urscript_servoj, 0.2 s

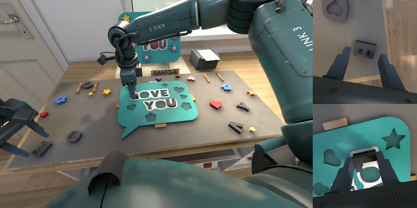R joints 112 13 -118 84 -65 71 161, 491 -36 51, 0 0 -100, 99 -16 0, 39. L joints 126 65 -124 129 -79 81 114, 345 262 61, -1 0 -100, -83 56 1, 48. Torso joints 263. Base. Head -16 48. Camera 105 -22 389, 64 -19 -74, -28 -96 0
servoj([1.9600, 0.2232, -2.0578, 1.4604, -1.1266, 1.2465, 2.8022]) # right
rq_move(165) # right
servoj([2.1983, 1.1406, -2.1632, 2.2478, -1.3753, 1.4122, 1.9870]) # left
rq_move(143) # left
set_torso([0.263])
set_base([0.000, 0.000, 0.0000])
set_head([-0.2859, 0.8365])

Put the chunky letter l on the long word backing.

servoj([1.9559, 0.2154, -2.0600, 1.4530, -1.1280, 1.2520, 2.7940]) # right
rq_move(179) # right
servoj([2.1813, 1.1433, -2.1708, 2.2479, -1.3950, 1.3988, 1.9852]) # left
